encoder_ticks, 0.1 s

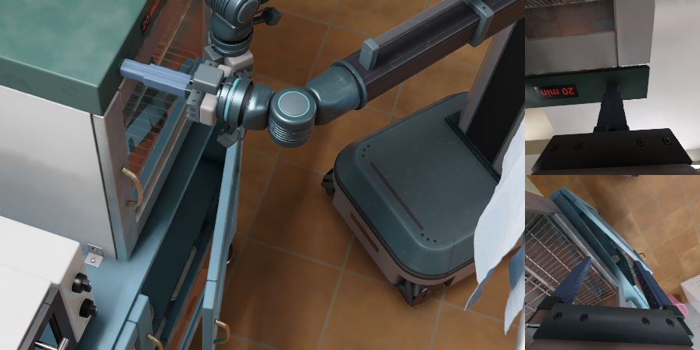R joints -14 142 201 0 -90 14, 769 15 1093, 0 0 -100, 0 100 0, 80. L joints 5 152 211 91 -54 -90, 965 65 1334, 66 -76 1, 76 66 0, 0. Torso joints 842. Camera 1259 799 2308, -32 -43 -85, -85 52 6
1887,142,201,2048,1023,2210,80,2109,152,211,3079,1430,1022,0,842

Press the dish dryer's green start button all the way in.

1886,142,201,2048,1023,2210,80,2115,150,208,3084,1424,1020,0,842
